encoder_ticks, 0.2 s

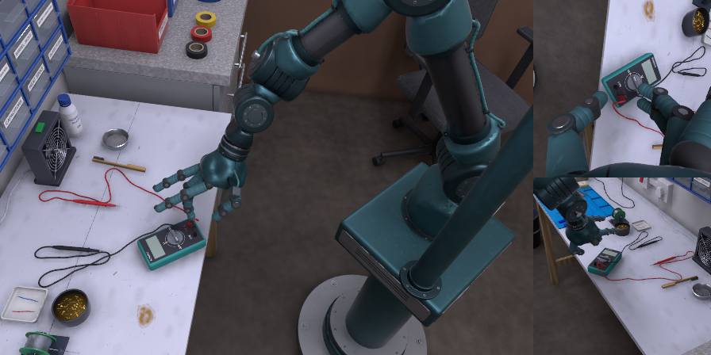R joints -43 28 122 -24 11 -7, 317 463 873, -6 49 -87, 53 76 39, 38, tips 0 -28 144, 35 102 129, 12 27 147, -12 28 146, -35 102 129. Camera -127 763 1654, 43 -46 -77, -64 -76 9
1554,2365,3432,1776,2171,1968,38,0,-28,144,35,102,129,12,27,147,-12,28,146,-35,102,129

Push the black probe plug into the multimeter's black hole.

1562,2312,3473,1772,2186,1966,40,0,-30,144,35,102,129,12,28,147,-12,28,146,-35,102,129
